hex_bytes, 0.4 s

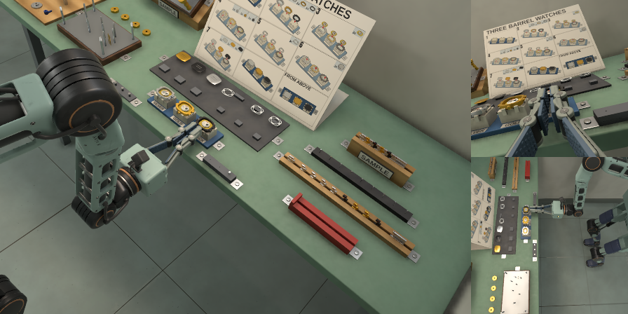R -22 751 663, 66 -5 75, 75 0 -66, 5. Base. Camera 1616, 8 78 62, 99 -11 0

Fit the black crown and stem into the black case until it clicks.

800803839800800800FFF800800800
